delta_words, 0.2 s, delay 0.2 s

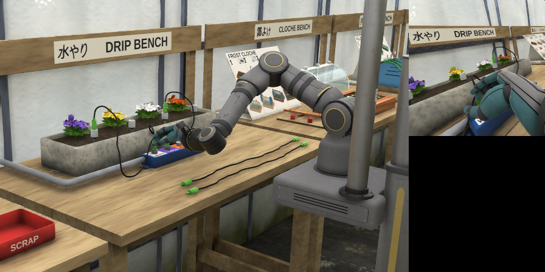R -131 489 1730, -89 41 17, 7 -25 97, 24, tips 13 21 105, 20 58 105, 6 58 105. Base. Camera 580, 1 26 96, 100 -3 0

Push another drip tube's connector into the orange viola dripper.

R right 5 up 2 near 28 tipaway 6 ccw 18 tipright 28 open 1t500499500i500500500m500501500 B500500500
